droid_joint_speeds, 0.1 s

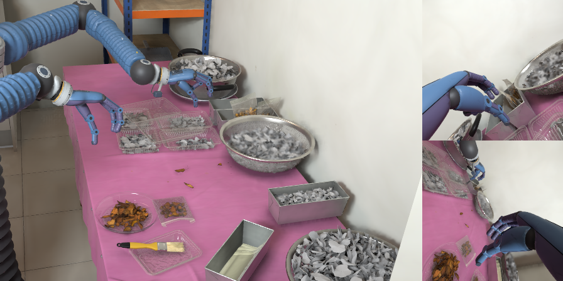R joints 109 28 -89 125 -126 56 -138, 597 145 244, 39 12 -91, 38 88 28, 49, tips 15 10 144, 23 74 142, 6 74 142, -11 74 138. L joints 85 96 -86 127 8 -71 94, 617 686 148, 47 41 -78, -58 -52 -63, 49, tips 14 -10 144, 24 -74 142, 6 -73 142, -9 -32 70. Torso joints 237. Camera 1407 -884 955, -37 79 -49, 89 46 6

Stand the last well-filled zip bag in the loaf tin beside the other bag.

[0.00, 0.00, 0.00, -0.01, 0.01, 0.00, -0.01, 0.58, 0.000, 0.000, 0.000, 0.000, 0.000, 0.000, 0.000, 0.000, 0.000, 0.000, 0.000, 0.000, 0.02, 0.07, 0.08, 0.18, 0.08, -0.13, -0.06, 0.58, 0.000, 0.000, 0.000, 0.000, 0.000, 0.000, 0.000, 0.000, 0.000, 0.000, 0.000, 0.000, -0.002]
